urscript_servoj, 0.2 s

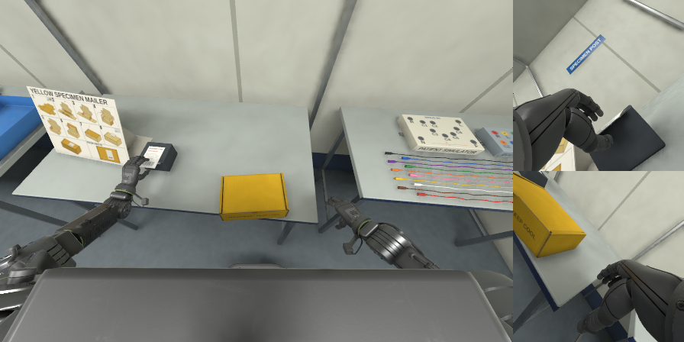R joints -44 52 -2 130 8 -30 34, 324 -268 871, 20 6 -98, 94 27 21, 72, tips 12 -3 104, 18 82 105, 3 82 105, -11 82 103, -23 83 88. L joints 15 52 -49 52 52 49 15, 538 466 862, 83 -9 -55, -54 6 -84, 33, tips 12 -16 104, 18 -62 105, 3 -62 105, -10 -62 102, -23 -64 92. Torso joints 820. Base. Head 0 57. Camera 121 1 1476, 54 0 -84, 0 -100 0
servoj([-0.7616, 0.9066, -0.0363, 2.2680, 0.1411, -0.5196, 0.6005]) # right
rq_move(26) # right
set_thumb([0.012, -0.003, 0.104]) # right
set_index([0.018, 0.082, 0.105]) # right
set_middle([0.003, 0.082, 0.105]) # right
set_ring([-0.011, 0.082, 0.103]) # right
set_little([-0.023, 0.083, 0.088]) # right
servoj([0.2581, 0.9034, -0.8486, 0.9032, 0.8989, 0.8614, 0.2601]) # left
rq_move(150) # left
set_thumb([0.012, -0.016, 0.104]) # left
set_index([0.018, -0.062, 0.105]) # left
set_middle([0.003, -0.062, 0.105]) # left
set_ring([-0.010, -0.062, 0.102]) # left
set_little([-0.023, -0.064, 0.092]) # left
set_torso([0.820])
set_base([0.000, 0.000, 0.0000])
set_head([0.0049, 1.0031])

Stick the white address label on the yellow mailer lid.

set_little([-0.023, 0.083, 0.089]) # right
rq_move(179) # left
set_thumb([0.012, -0.021, 0.104]) # left
set_index([0.018, -0.057, 0.105]) # left
set_middle([0.003, -0.059, 0.105]) # left
set_ring([-0.010, -0.058, 0.102]) # left
set_little([-0.023, -0.060, 0.092]) # left
set_base([0.000, 0.000, 0.0001])
